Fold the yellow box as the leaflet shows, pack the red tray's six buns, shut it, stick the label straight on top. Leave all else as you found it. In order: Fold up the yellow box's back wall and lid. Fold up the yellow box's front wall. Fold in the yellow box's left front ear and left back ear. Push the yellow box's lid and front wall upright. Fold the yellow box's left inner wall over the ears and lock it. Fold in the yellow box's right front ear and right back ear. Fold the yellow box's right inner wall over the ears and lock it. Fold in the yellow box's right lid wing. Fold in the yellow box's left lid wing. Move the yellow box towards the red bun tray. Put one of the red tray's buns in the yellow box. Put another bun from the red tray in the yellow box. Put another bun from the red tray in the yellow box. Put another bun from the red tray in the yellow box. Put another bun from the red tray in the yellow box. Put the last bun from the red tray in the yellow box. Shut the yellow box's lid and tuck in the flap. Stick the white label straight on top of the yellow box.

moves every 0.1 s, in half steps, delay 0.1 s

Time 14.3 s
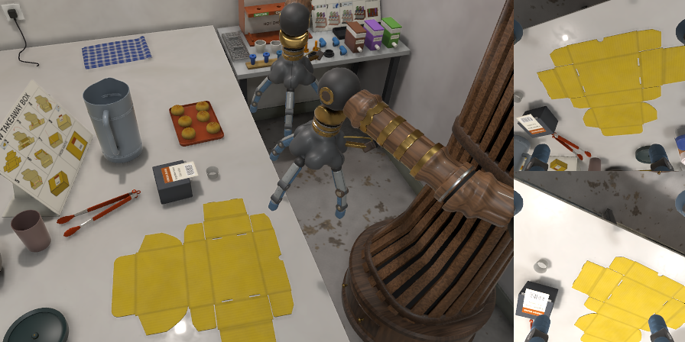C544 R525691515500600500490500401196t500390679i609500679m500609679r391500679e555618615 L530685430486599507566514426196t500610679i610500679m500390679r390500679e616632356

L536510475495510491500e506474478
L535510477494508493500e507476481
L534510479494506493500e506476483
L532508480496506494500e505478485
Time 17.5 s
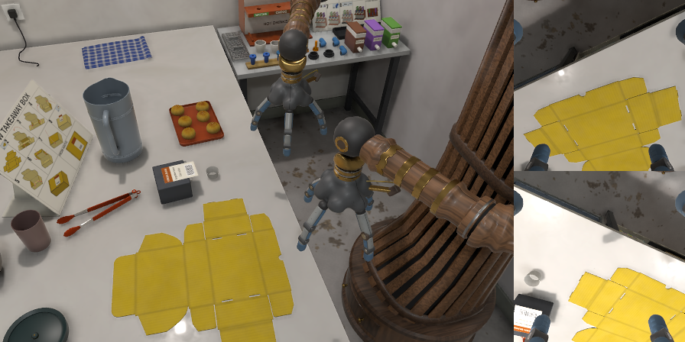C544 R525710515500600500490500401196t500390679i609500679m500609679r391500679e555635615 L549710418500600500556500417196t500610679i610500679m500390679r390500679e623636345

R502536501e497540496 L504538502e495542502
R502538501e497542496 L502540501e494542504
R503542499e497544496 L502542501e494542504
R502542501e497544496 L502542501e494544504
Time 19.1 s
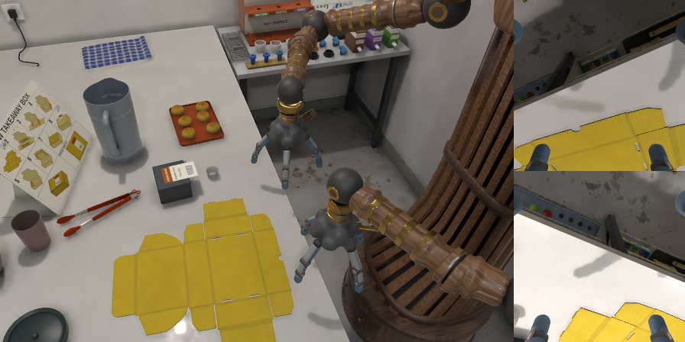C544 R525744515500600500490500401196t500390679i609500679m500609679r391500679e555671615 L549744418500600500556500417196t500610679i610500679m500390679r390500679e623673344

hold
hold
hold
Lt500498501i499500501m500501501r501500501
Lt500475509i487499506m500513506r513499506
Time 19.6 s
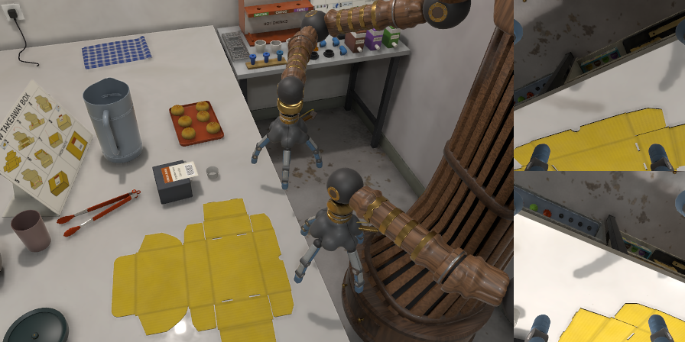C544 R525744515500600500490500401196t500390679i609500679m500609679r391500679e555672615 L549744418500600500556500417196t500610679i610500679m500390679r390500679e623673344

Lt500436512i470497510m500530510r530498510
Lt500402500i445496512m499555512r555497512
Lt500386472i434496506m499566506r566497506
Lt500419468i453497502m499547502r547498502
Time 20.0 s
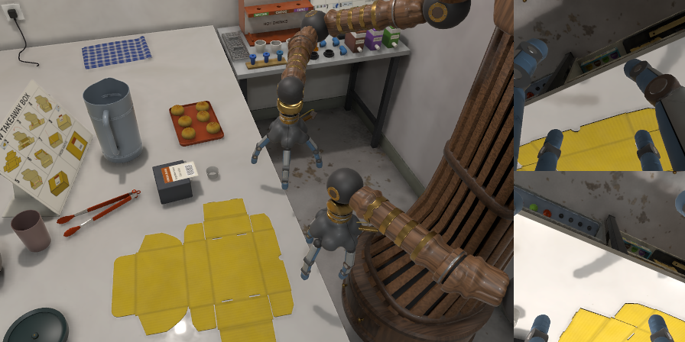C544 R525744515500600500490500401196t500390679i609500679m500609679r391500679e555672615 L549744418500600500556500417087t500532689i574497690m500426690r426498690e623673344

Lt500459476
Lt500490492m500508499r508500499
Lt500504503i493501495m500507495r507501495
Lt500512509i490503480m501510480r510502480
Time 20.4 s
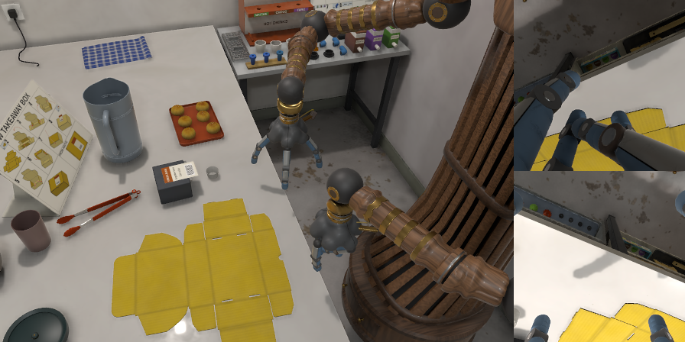C544 R525744515500600500490500401196t500390679i609500679m500609679r391500679e555672615 L549744418500600500556500417000t500473661i538495690m499462690r462496690e623673344

Lt500517512i494505457m501506457r506503457
Lt500521513i503504452m501498449r498503449
Lt500519512i509502462m500498461r492502465
Li508501485m500498476r492501485
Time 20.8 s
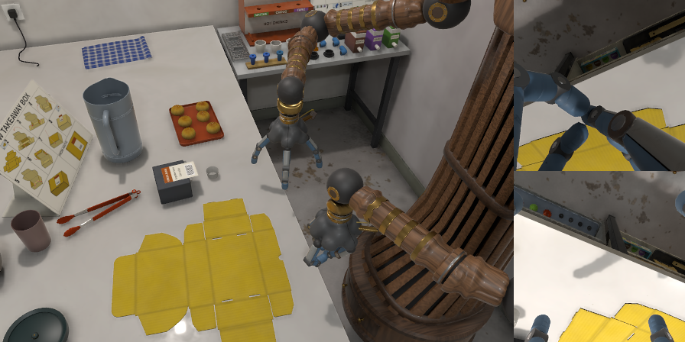C544 R525744515500600500490500401196t500390679i609500679m500609679r391500679e555672615 L549744418500600500556500417001t500491674i528499645m500470646r473500643e623673344

Lt500506503i505500493m500496493r494500497
Lt500503502i502500497m500498496r497500496
R495500496 L492502498500502500500
R474504476501496498500 L456508486498506504500
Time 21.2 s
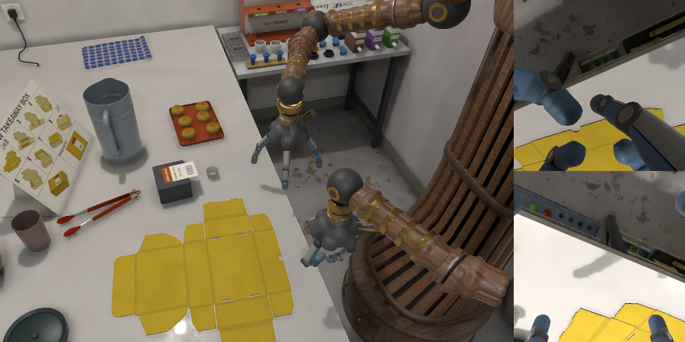C544 R525744515500600500490500401196t500390679i609500679m500609679r391500679e555672615 L549744418500600500556500417014t500500679i534500633m500466632r466500634e623673344

R449508458500492496500 L422512474497510507500
R439512451500492496500 L405516471497512507500
R439512451499492497500 L404516470496512509500e452486522
R442510450498492499500 L405514471496512509500e455486521
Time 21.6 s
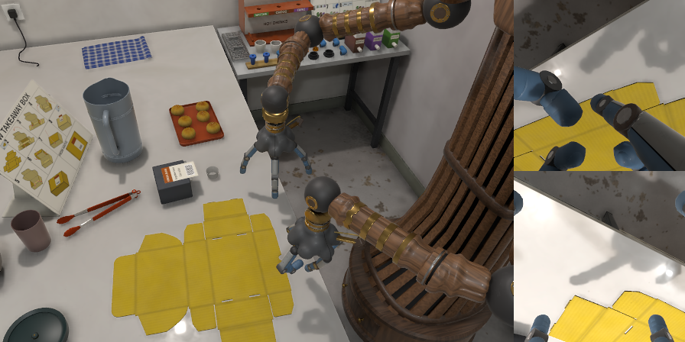C544 R513747506504600501495501400196t500390679i609500679m500609679r391500679e548671605 L531748412496600499549501413014t500500679i534500632m500466632r466500632e616672347

R443508453499492497500 L405512471498512510500e455490525
R441508452499492497500 L405514471497512512500e456492528
R439510451500492500500 L406514469497512512500e454492531
R439512451500492500500 L404514470497510512500e452494535
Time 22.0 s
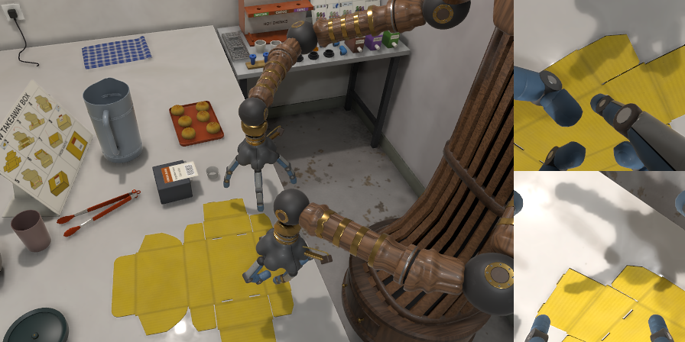C544 R500749495507600501501501400196t500390679i609500679m500609679r391500679e541670590 L510751405490599497541501409014t500500679i534500632m500466632r466500632e606669352

R441510452499492497500 L404514470495510511500e450496540
R441510452499492497500 L405516471495512511500e451498543
R441510452498492499500 L405514471497512512500e451498548
R441510452500492500500 L405514471497512512500e448498553
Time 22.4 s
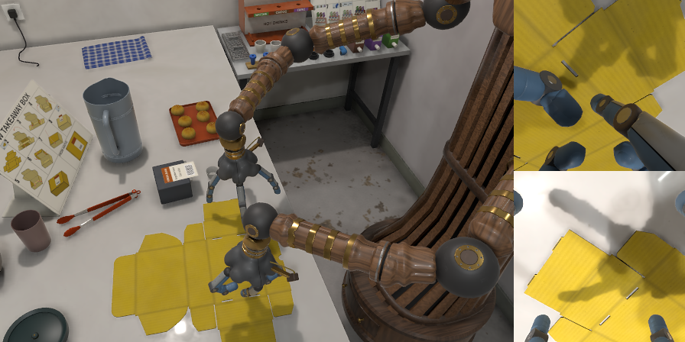C544 R487752483510599502508501400196t500390679i609500679m500609679r391500679e535668573 L488755398484599496533501406014t500500679i534500632m500466632r466500632e596667360

R440508454500492500500 L407514472495512511500e444498562
R438510453498492499500 L407514472495512511500e443498570
R442510455498492499500 L409514472497512512500e441498578
R454508463500494500500 L427512477496508509500
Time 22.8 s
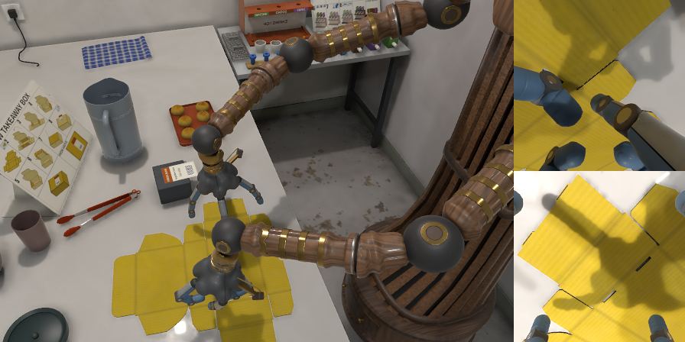C544 R473755472513599502514500401196t500390679i609500679m500609679r391500679e532665552 L466759391478597495524501403014t500500679i534500632m500466632r466500632e584666373

R463504471501496503500 L444506482496506509500
R467502476499496502500 L450504485497506507500
R477508483499496502500 L461510488497506505500
R490522493 L483524499
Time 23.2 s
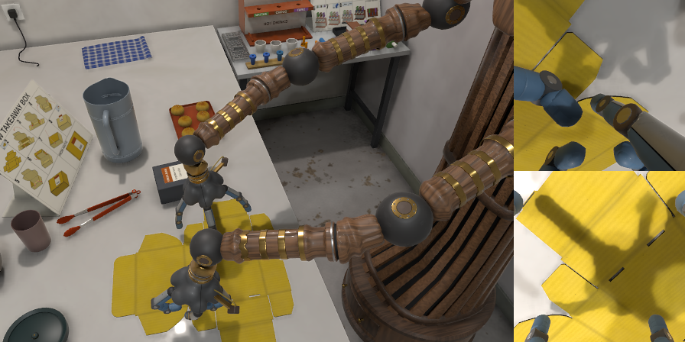C544 R465757465515599502518499402196t500390679i609500679m500609679r391500679e534662530 L453761386474596495519500402014t500500679i534500632m500466632r466500632e574665387

R499532502501500503500 L499532502
R505534503 L505532503
R509524504 L509524504
R516508512 L519510511
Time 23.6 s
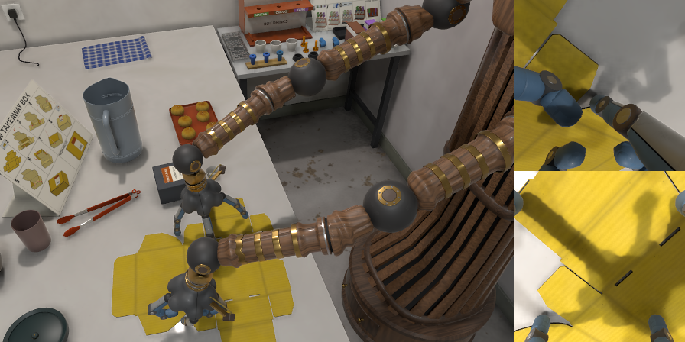C544 R463764464514599502519500402196t500390679i609500679m500609679r390500679e538663518 L451767386473596495518500402012t500498678i534500632m500466632r466500632e570667398

R526502521 L528510520t500503501
R527500522 L531510519t500504502
R526498519 L533508520502500496500t500505503
R527498517r503499501e494502531 L533508520t500506503
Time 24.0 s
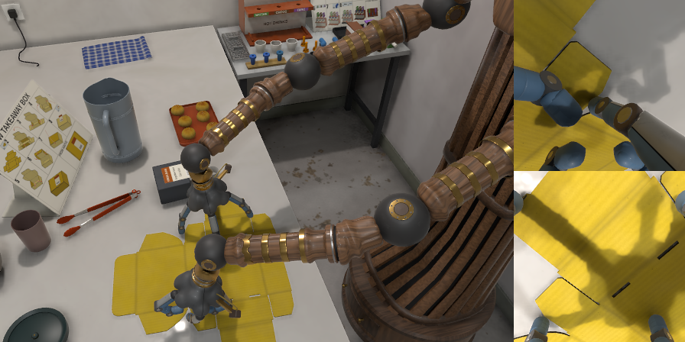C544 R467765468512599503519500402196t500390679i609500679m500609679r388501678e536667531 L455768388472596494518500402011t500496677i534500632m500466632r466500632e575669390

R535498523r504499501 L541508526500498496500t500507504e514506480
R549498536 L558508536501498494500e523506465
R561498544499498497500r504499502 L570508544t500507504e528514460
R565498546 L571510547503500495500t500507503e529516467
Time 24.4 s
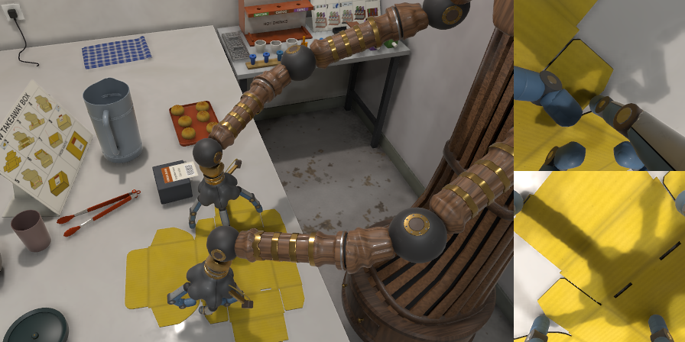C544 R476765474512599503519500402196t500390679i609500679m500609679r390500678e534668547 L464767394474596494519499402013t500499678i534500632m500466632r466500632e580670381

R564498543 L571510547502500492500
R562500542r500501500 L572510545502500492500t500506503
R562500542r499500499 L570510544503500493500
R561500544502498496500 L570510544503498493500t500504503
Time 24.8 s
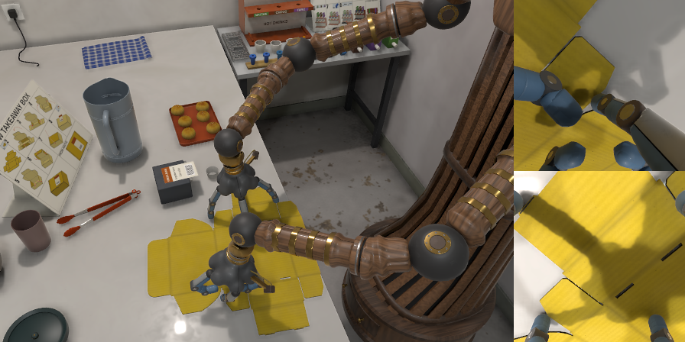C544 R490764484512599502520500402196t500390679i609500679m500609679r391500679e536673566 L478767404477597495520499402015t500501679i534500632m500466632r466500632e588672372

R562500542e516510554 L571510547502498492500e517512488
R562498542e518508555 L571510547502500492500e513510491
R561498544e521510554 L570512544502500492500t500503501e515514492
R562498542e522510552 L571510547502500492500t500502500e516516494
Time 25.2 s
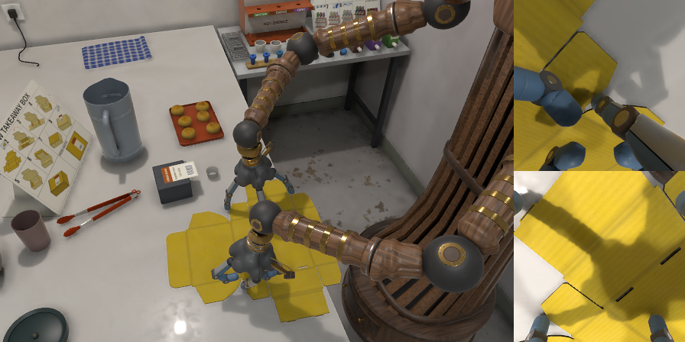C544 R503764493513599503520500402196t500390679i609500679m500609679r390500678e540675581 L492767413480598495521499402015t500501680i534500632m500466632r466500632e594674366

R545500530501498498500 L554510535t500503501e509514500
R520500514 L527510517t500505502
R504500502 L509508504502500496500
Lt500506503
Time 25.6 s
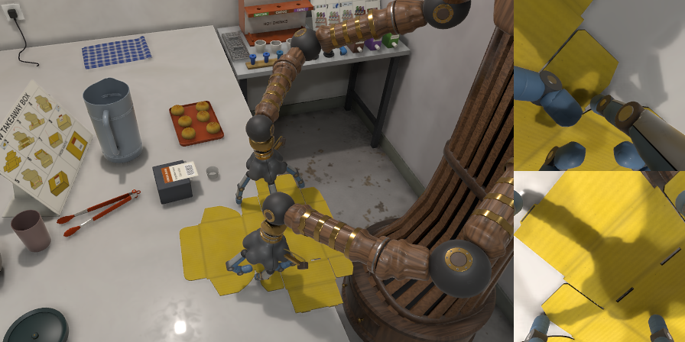C544 R511764499513599503521500402196t500390679i609500679m500609679r390500678e544677591 L500768419482598496521499402014t500499678i534500632m500466632r466500632e597675364

Lt500505503
R500480487500502500500 L503496495505500498500
R496450467500506500500r500501501 L495480482510502498500
R511450454501516503500 L489468473512502497500t500504502
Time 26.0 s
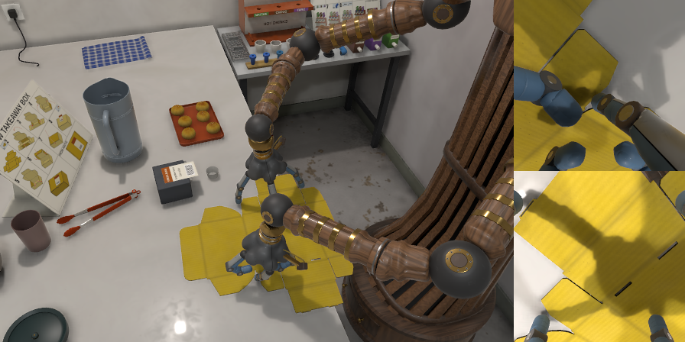C544 R510761497513599503520500402196t500390679i609500679m500609679r391499679e543676590 L500767418484599498521502402017t500503680i534500632m500466632r466500632e597675364

R542474449499528506500 L487464472515502496500t500498499
R563494450499534506500e506522483 L486474473517502497500t500496498
R564498453498534508500 L482488476518500500500
R564500453500534509500 L480500477518500500500
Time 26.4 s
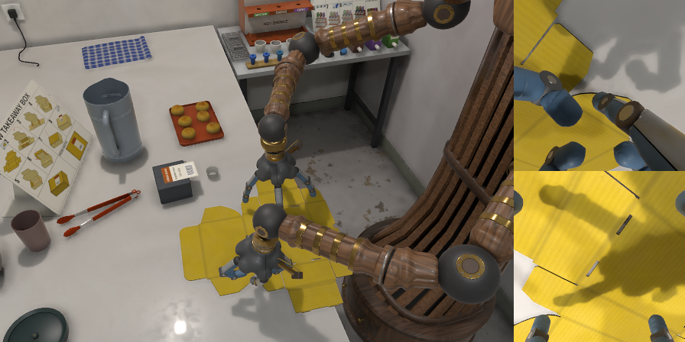C544 R519756486509600500498500400196t500390679i609500679m500609679r390500679e543677586 L496761412486598510519513403016t500502680i534500632m500466632r466500632e599674361

R565500451501536507500 L477502478518502500500
R563500450498536508500 L477502478518502500500
R562500452498534508500r500500499e507530466 L479502479518502500500
R564500453498534508500e504526458 L479500479518500500500
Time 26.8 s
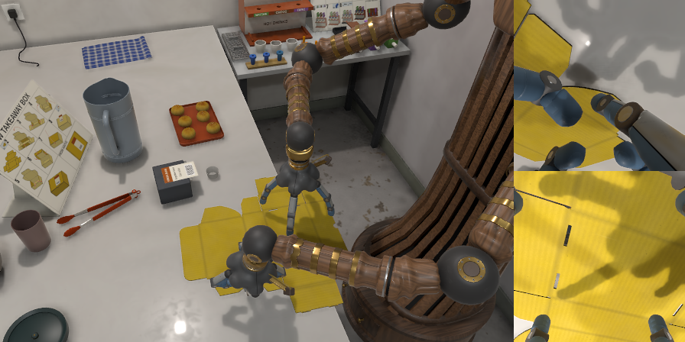C544 R533756475502600499471499404196t500390679i609500679m500609679r390500679e545684580 L491762408487596524518526405015t500501679i534500632m500466632r466500632e600676362

R564498453500536509500 L480500477518500500500
R569504462500530509500r499500500 L479500479516502499500
R575514478497522512500 L479502479516502499500
R586526496496512514500 L478502481518500500500
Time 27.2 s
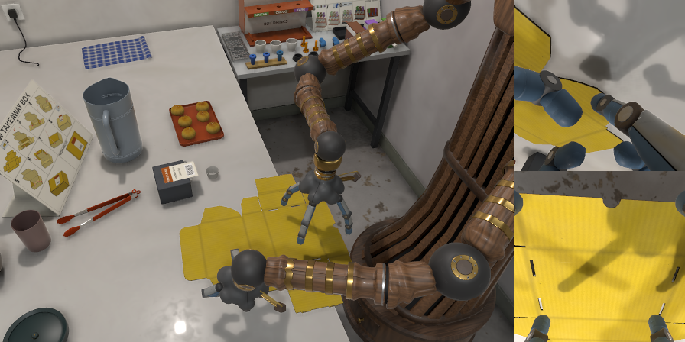C544 R547757465494600499449496414196t500390679i609500679m500609679r390500679e547691571 L486762403488592537518539410015t500501679i534500632m500466632r466500632e597678365

R594534511497504516500e528536502 L478500481518500500500
R597538519495500520500e526530506 L479500479516500499500
R598538522495500520500e526530501 L479500479516502499500
R572536516498500514500 L485504489515500501500
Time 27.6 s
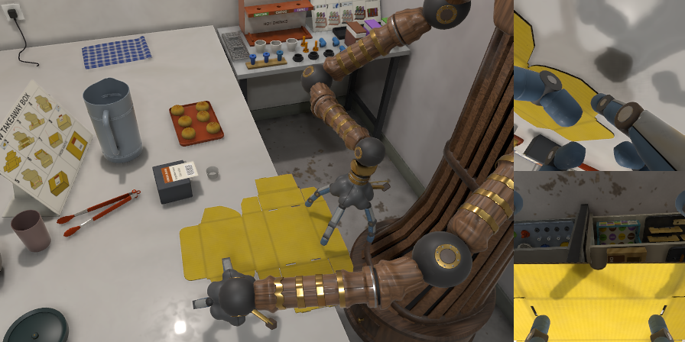C544 R567765468480598496447485417196t500390679i609500679m500609679r390500679e553699571 L481762398489586550518551416015t500501679i534500632m500466632r466500632e591677372

R531536508500500509500 L495508502512500503500
R505534503499500506500 L501512507510500502500
R499532502500498504500 L503510508508500502500
R499532502500498504500 L503510508508500502500
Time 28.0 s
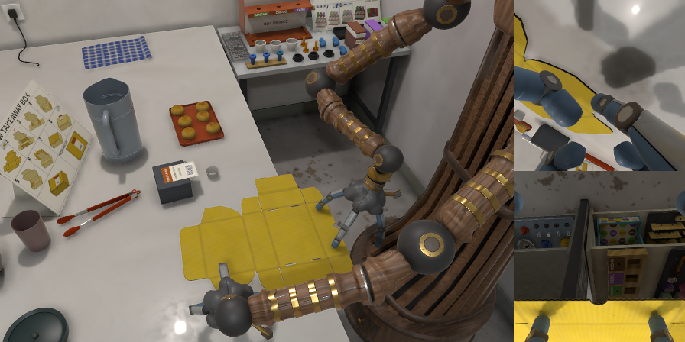C544 R573773469473596494448480417196t500390679i609500679m500609679r390500679e557704570 L479765398489580558516560421015t500501679i534500632m500466632r466500632e585677379

R499532502497500505500 L501508507510498502500
R499524502 L503506508
L504500506502500501500
L501494516504500502500
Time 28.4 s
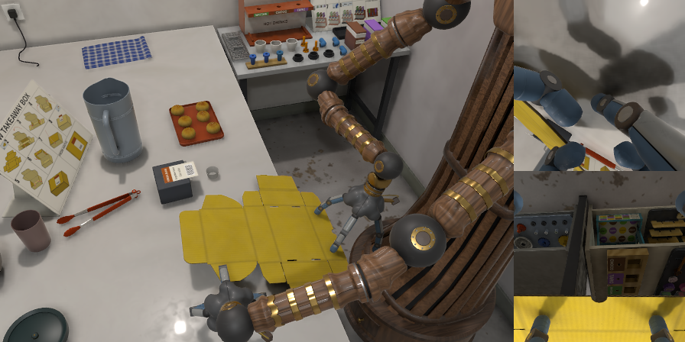C544 R573779469470595493449478417196t500390679i609500679m500610679r390500679e558705571 L479767399487577563516564425015t500501679i534500632m500466632r466500632e583677383

L499492535505500503500
L497494547508500502500
L496494551508500502500
R489484499499500506500m500499501 L499494539508500502500
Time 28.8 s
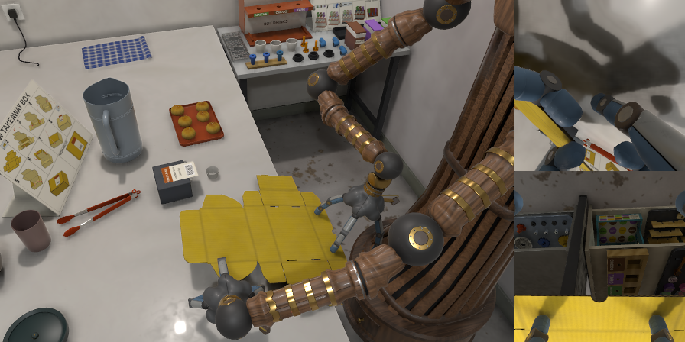C544 R573778469470595493449478417196t500390679i609500679m500610679r390500679e558705571 L477766407487573567515568428015t500501679i534500632m500466632r466500632e582679385

R473458496499500517500 L502494519508500502500
R451458490498500519500e476474491 L503494504508500502500
R427480486497500516500m500499500e474472494 L504494502507500503500
R412496485498500514500e478472500 L505494503506500501500e474480536
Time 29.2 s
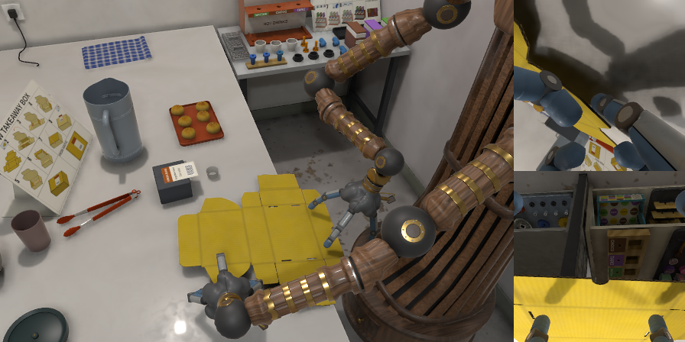C544 R564772467460591492451471418196t500390679i609500679m500610679r390500679e555702569 L476765410486569571514572432015t500501679i534500632m500466632r466500632e579678390

R410500484498500514500m500500499e480476500 L510494502506500501500e455466563
R429508486497500512500e487482498 L508490506505500503500e465474550
R459520494497500507500 L510492507504498502500e501502503
R481530498m500501500 L513494502e517520473
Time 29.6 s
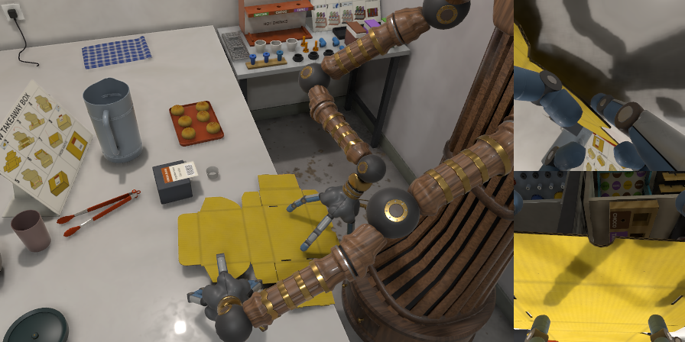C544 R547773464452587491454466418196t500390679i609500679m500609679r390500679e551697569 L476765410485565574513576436015t500501679i534500632m500466632r466500632e573674398

R492534498 L514492502504500502500e517516477
R498526499 Le507508490
R499514502 L510492502
Rr503498501 Lt500498499
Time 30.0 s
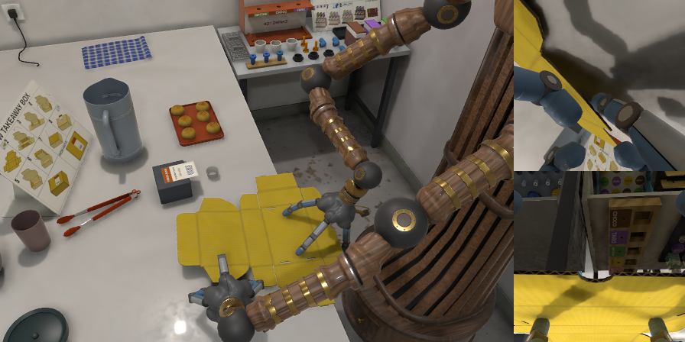C544 R545778463450586489455464419196t500390679i609500679m498612678r387502678e552698569 L476765410484564575513577437016t500501679i534500632m500466632r466500632e576676394

Rm503497501r504497501
Rr505497502
Rm504496502r506496502 L511490505505498503500
L515476505514496509500e546542449
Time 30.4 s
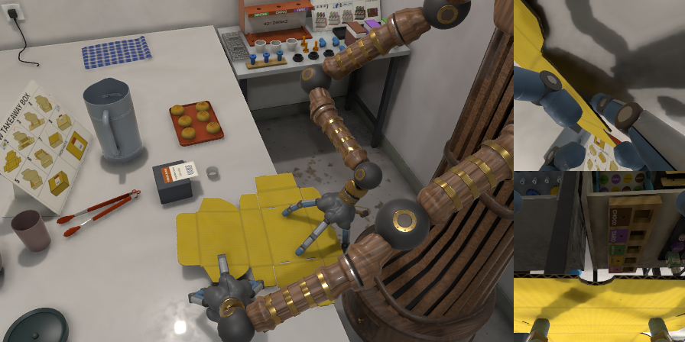C544 R544779463449585489455463419196t500390679i609500679m498611678r387502677e552698569 L476764410484563576513577438015t500501679i534500632m500466632r466500632e577676393

Rm504496502r507496503 L521468503521496512500e556546451
Rm504496502r507496503 L522460504523500517500t500498499e542534467
Rr507496503 L526454506523508522500e526522483
Rm504496502 L530450507524514525500
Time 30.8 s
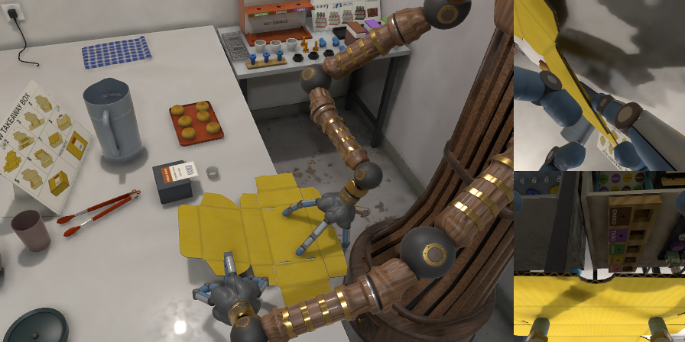C544 R544778463449585489455463419196t500390679i609500679m499611679r388501678e552698569 L479757411477550584504586450015t500501679i534500632m500466632r466500632e589685381

Rr508495503 L533446509522518524500
Rm504495501 L541442511516524517500
Rr508495503 L551440513510530511500
Rm504495501 L559446517506534505500t500497498
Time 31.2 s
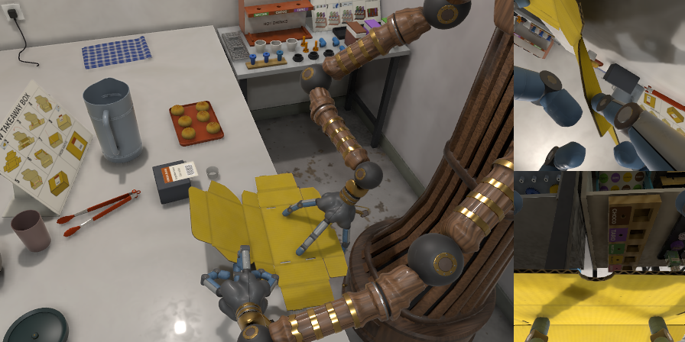C544 R544778463449585489456462419196t500390679i609500679m500610679r389501678e552698569 L487745413484535592484591463015t500501679i534500632m500466632r466500632e593688379

Rr509495503 L563456516504536497500
L560464517500536491500
L559472517498534486500e465466512
Rm504495502r509495503 L554478517494532484500e464464516
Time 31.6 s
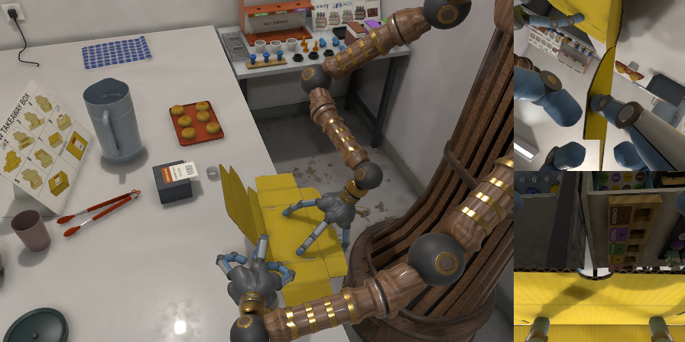C544 R544778463448585489456463419196t500390679i609500679m500610678r389500678e552698569 L501736416509534594477592469014t500500678i534500632m500466632r466500632e592686377

Rr509495503 L550482517491532482500e462466524
Rm504495503 L544488519487530481500e459468530
Rr509495503 L541492517483526481500e465476528
L535498519480524482500e466476530
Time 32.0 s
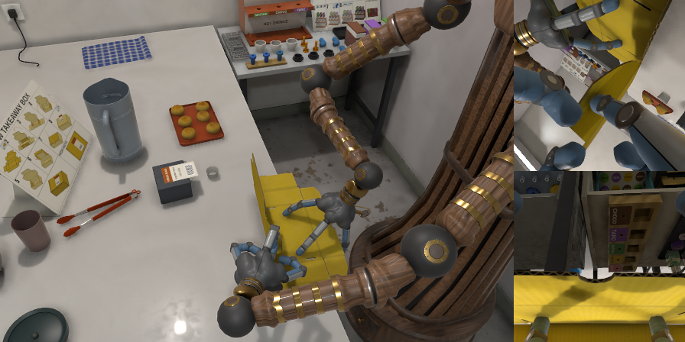C544 R544778463448585489456463419196t500390679i609500679m500610679r390500678e552698569 L511734419534538586483592466014t500500678i534500632m500466632r466500632e587680379

Rr509495503 L530504521477524483500e462472533
Rm503496502 L523510522474522485500e460468534
Rr510496504 L518512524472520489500t500501501e462470533
L518518524471520491500e464474538
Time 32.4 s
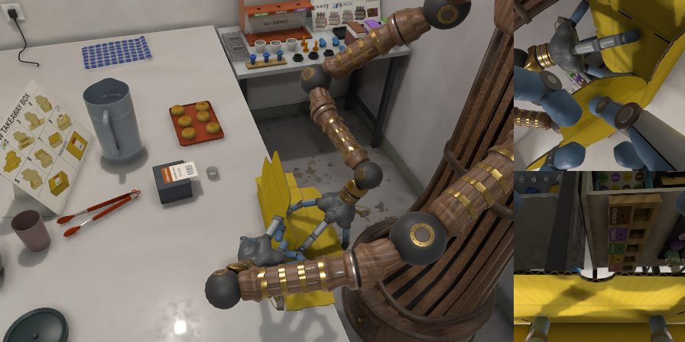C544 R544778463448585489456462419196t500390679i609500679m500610679r390500679e552698569 L517735422552547571487587452012t500497677i534500632m500466632r466500632e582675383

L515524525470518493500t500502502e468480540
Rm503495501 L510532531468516498500t500503502
L506544538467514504500
L505550542468510511500t500505503
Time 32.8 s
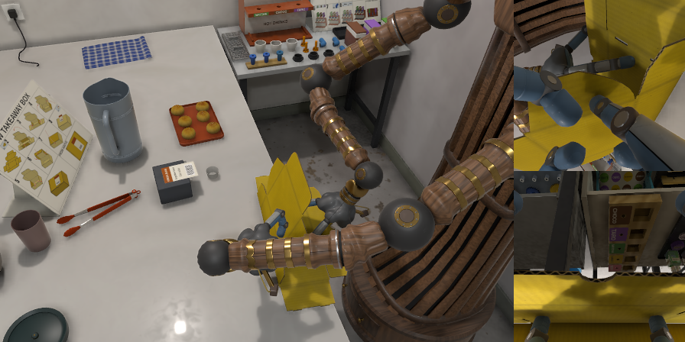C544 R544778463448585489456462419196t500390679i609500679m500610679r390500679e552698569 L520742427563559551483574435013t500498678i534500632m500466632r466500632e576671389

L504548539470506517500t500502501
Rm502495501r510496503 L504544533474504523500t500503501
L502544528476502526500t500502501
L508532521479502530500t500503501e525502457
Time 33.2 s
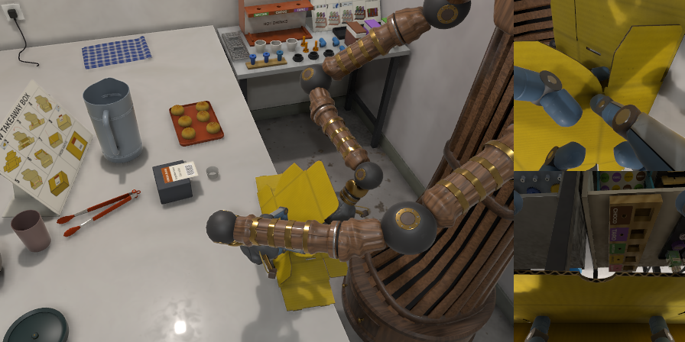C544 R544778463448585489456463418196t500390679i609500679m501610678r390500679e552698568 L520754435556576533471555421014t500499678i534500632m500466632r466500632e578673387

Rm502495502 L516518512485500533500t500502501e539500437
L523510507486498533500
L526512506486498533500t500504502
L527496490501498521500
